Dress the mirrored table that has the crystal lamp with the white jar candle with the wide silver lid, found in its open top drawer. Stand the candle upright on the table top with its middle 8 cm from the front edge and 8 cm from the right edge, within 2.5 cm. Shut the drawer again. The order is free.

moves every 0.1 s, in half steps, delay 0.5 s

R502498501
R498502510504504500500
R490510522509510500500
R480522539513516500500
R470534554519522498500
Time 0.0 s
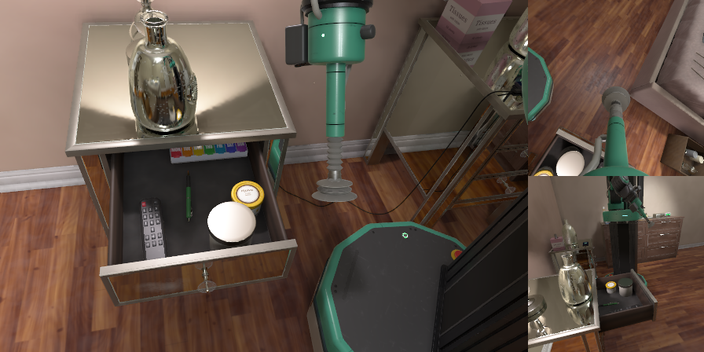C549 R526576307510578439437458435040e574465353

R464540563521526497500
R464542563522526495500
R468544558521528492500
R471544553522530490500
R473546549520530490500
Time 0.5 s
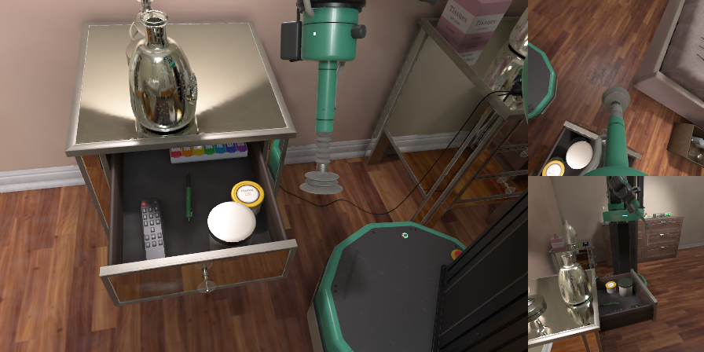C549 R521582316504585447428466440040e573465354

R474546545519530491500
R478548543519530491500
R480546539519532491500
R480548537519532491500
R481552535519532493500
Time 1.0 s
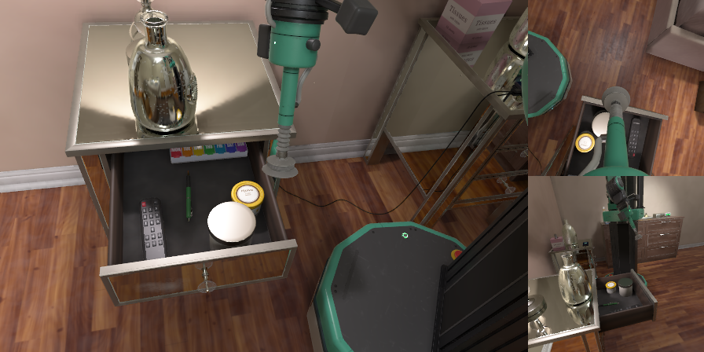C549 R514593329501592461413481454040e567471356

R483556532518532495500
R484556530518530495500
R486560529516530494500
R487564527515530496500
R489568524514528498500
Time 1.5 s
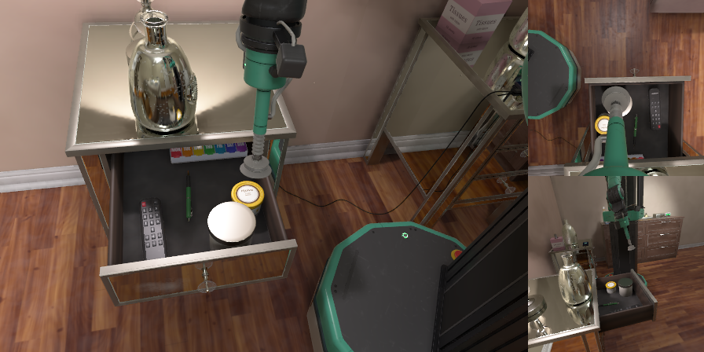C549 R508606340500597477402495479040e560479356

R491572520513526500500
R492578516511524501500
R494582513510522502500
R498572508508518502500
R500554504505514503500
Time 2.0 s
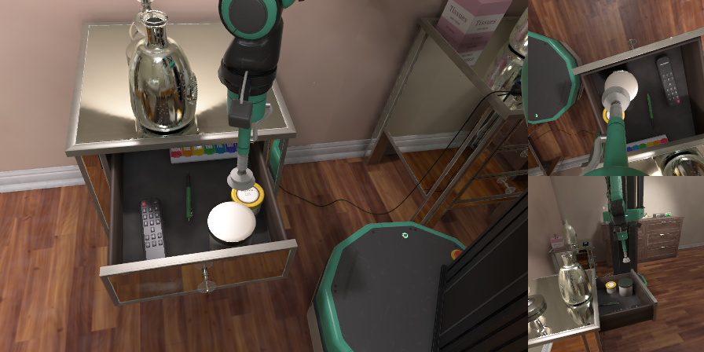C549 R503623347501600491400502505040e552492354

R499530502504510502500
R502512501
hold
hold
hold
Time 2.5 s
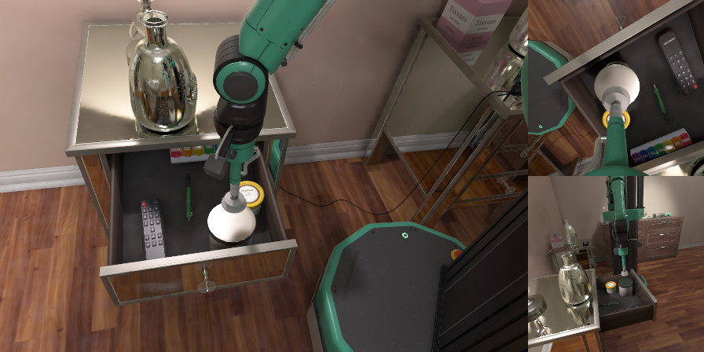C549 R502642350501600499403501523040e546507353

hold
hold
R504496502
hold
hold
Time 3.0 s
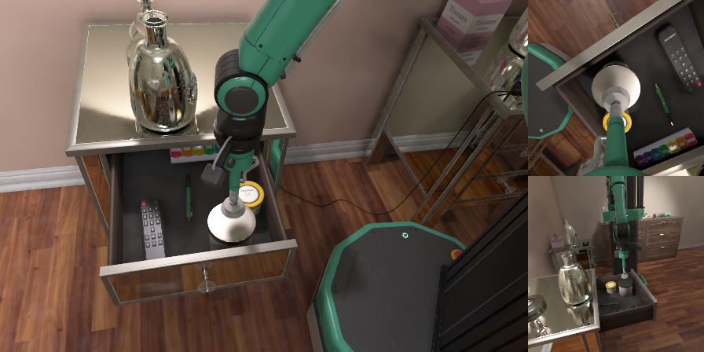C549 R502644350501600500403501525040e546509352

hold
R503510499
R502522496
R502534496
R499538497
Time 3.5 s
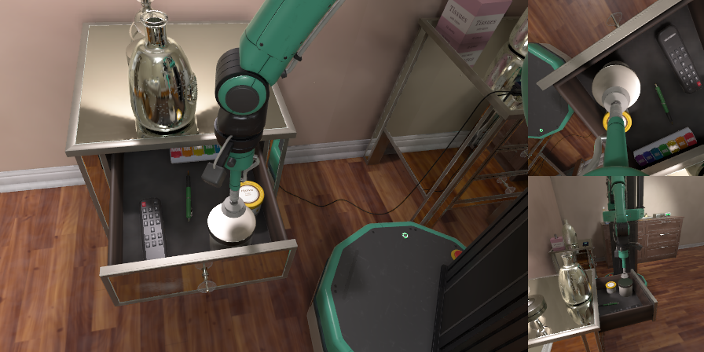C549 R502644350500600500403501525040e546508352

R503534499
R502524501
R500516500
R500510500499500502460
R502506501
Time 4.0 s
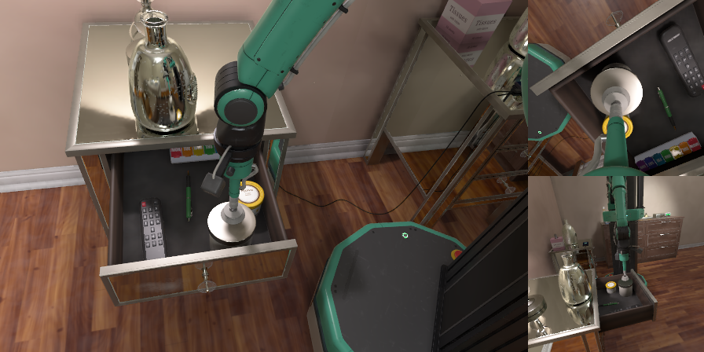C549 R502650349501600500403501525040e545515352

R502506501
hold
hold
R499504502
hold
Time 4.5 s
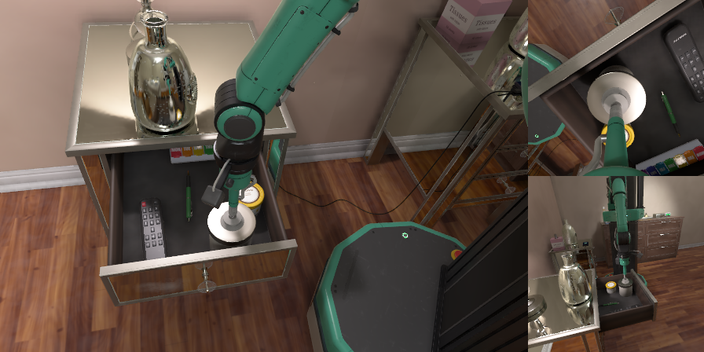C549 R502655349500600499403500525000e544519352

R497502501
R499494502
R499482502
R496456500
R495430502
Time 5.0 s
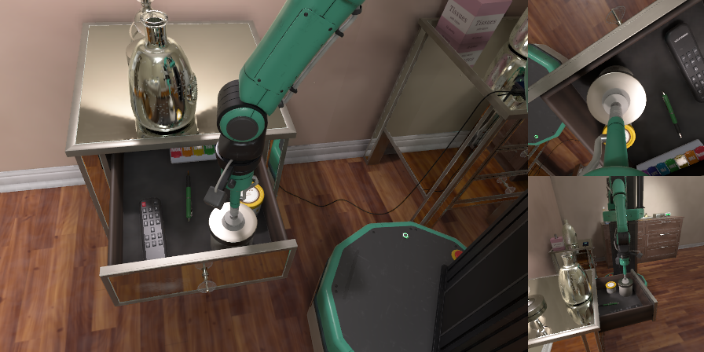C549 R502655349500600500403500525000e544519352

R496406503
R499392506
R499388517
R501394531
R503406554
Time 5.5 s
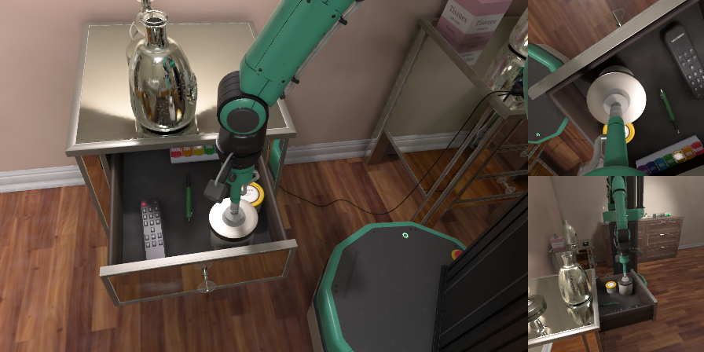C549 R503645349500600500403500525000e545512352

R505420575
R507444594
R506464605
R511484609
R509492613
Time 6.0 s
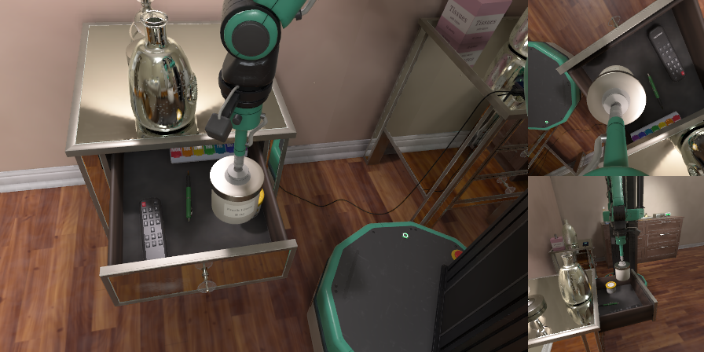C549 R503620355500600499403500525000e553490356

R509496613
R509498613
R507502612
R508506610
R506514600
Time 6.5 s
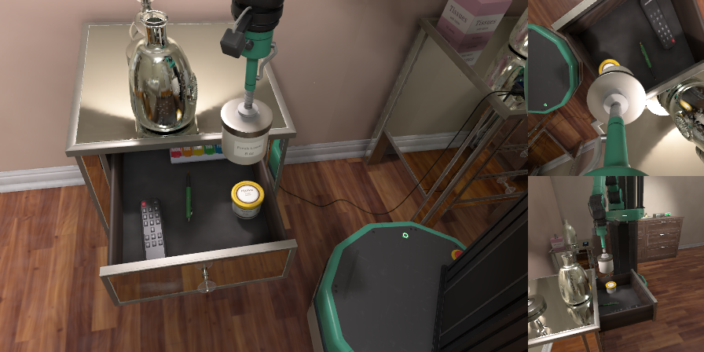C549 R506612382500600499403500525000e558485371

R505524584
R504530553
R502528525
R498518508
hold
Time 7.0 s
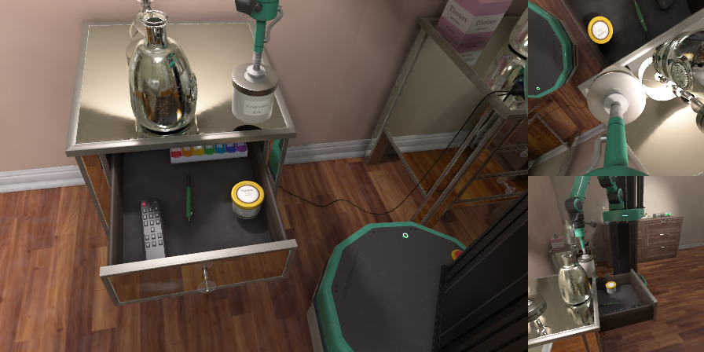C549 R509614410500600499403500525000e560490386

hold
hold
hold
hold
hold
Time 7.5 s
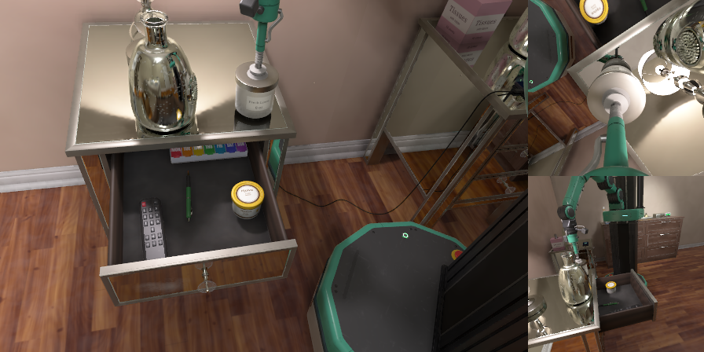C549 R510620417500600500403500525000e559495391

R496500503
hold
hold
hold
R499500502
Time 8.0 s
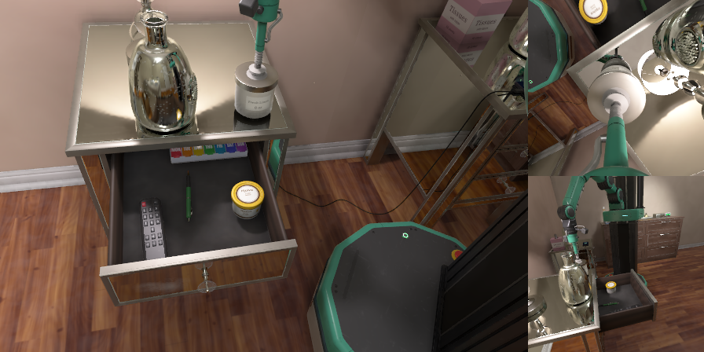C549 R510620417500600500403500525000e559495391

R499506502
R499510502
R499510502
R498508504
R499498502
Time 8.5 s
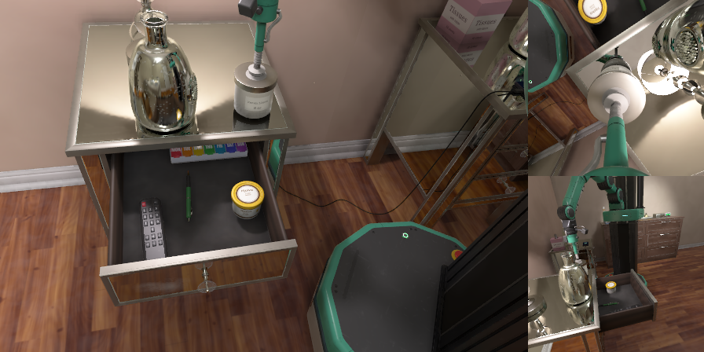C549 R510620417500600500403500525000e559496391

hold
hold
hold
hold
hold
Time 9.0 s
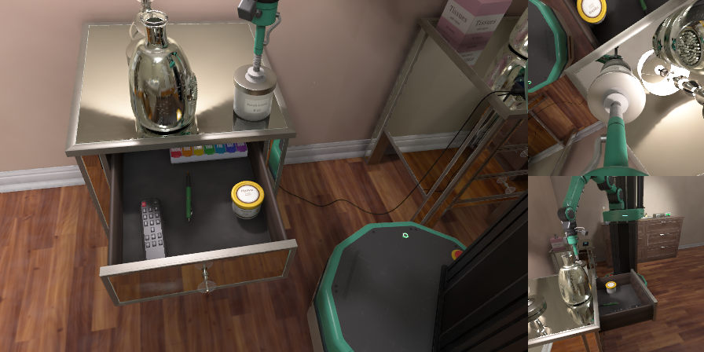C549 R510621417500600500403500525000e558497391

R499502502500500500530
R499506502
hold
hold
hold
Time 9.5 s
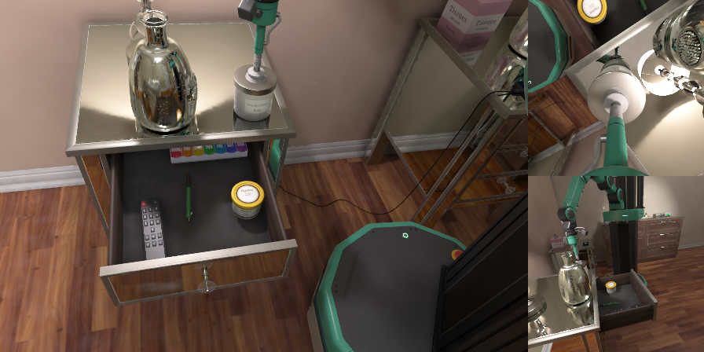C549 R510621417500600500403500525000e558497391

R504500500
hold
hold
R504484500500506500500
R504468495500510500500
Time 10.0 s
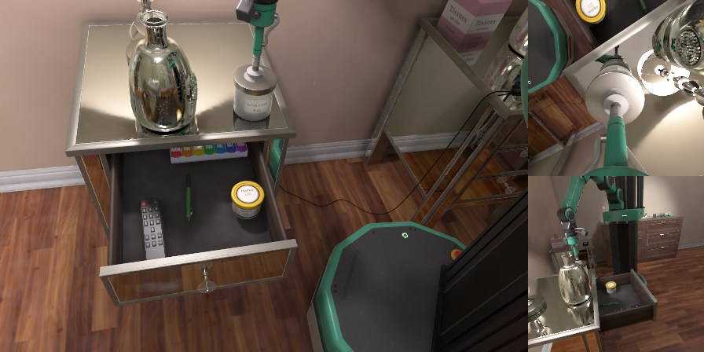C549 R509622418500600500403500525040e558497391

R502456472502512505500
R502458444504512511500
R503476418503512517500
R502500402503510521500
R503514395504508524500
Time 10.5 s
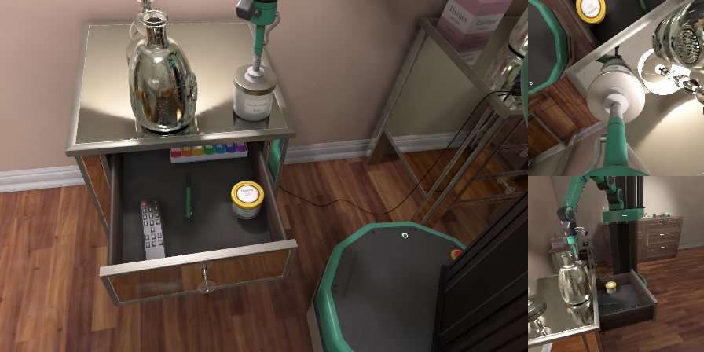C549 R509619417500600500404500529040e559494390

R504516398502508523500
R503512418500506520500
R503508442498504514500
R502506454497502512500
R502506454497502512500
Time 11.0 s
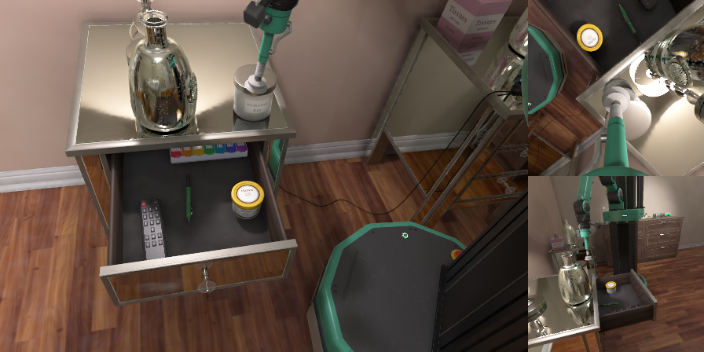C549 R509616396485599505409484537040e562482377

R501504456497502512500
R500504458497502512500
R501504461495502511500
R503504461493502510500
R504506462494502508500
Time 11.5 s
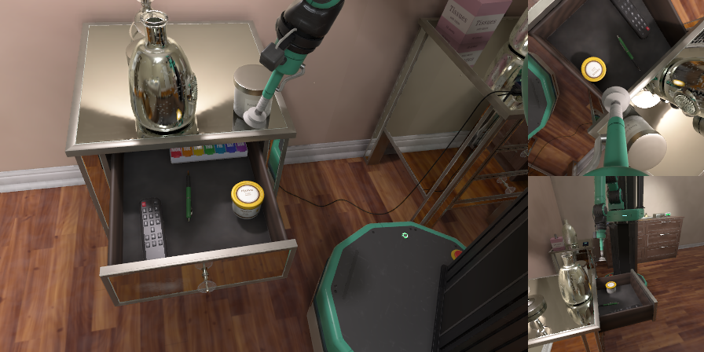C549 R509619378471596505414471541040e562481369

R506508459496502509500
R507512437493508510500
R506516412490518513500
R505518399486526511500
R504516398486530507500
